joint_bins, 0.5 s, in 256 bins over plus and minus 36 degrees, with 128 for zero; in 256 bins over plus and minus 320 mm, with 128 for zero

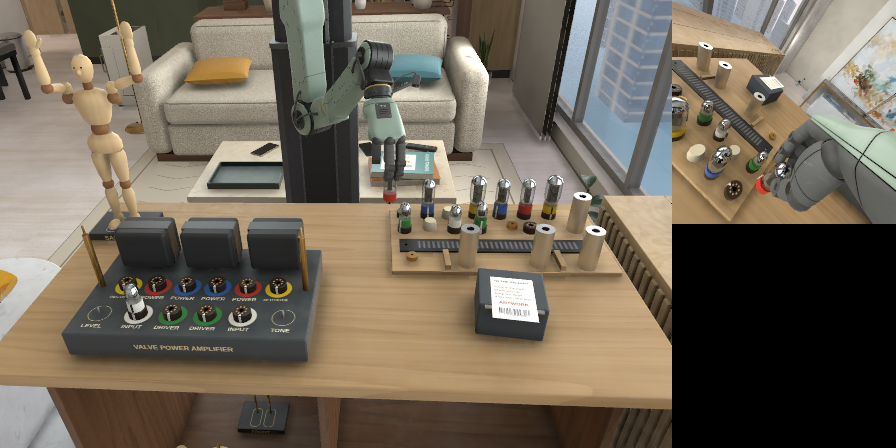R joints -42 -4 139 -20 -102 23, 406 222 151, 0 0 -100, 99 15 0, 21, tips 20 37 148, 30 76 150, 7 76 149, -14 51 67. Torso joints 660. Base. Camera 1511 185 703, -84 -7 -53, -6 100 -4

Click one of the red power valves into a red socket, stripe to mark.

192 157 129 121 101 115 12 128 128 128 128 128 128 128 128 128 128 128 128 128 128 128 128
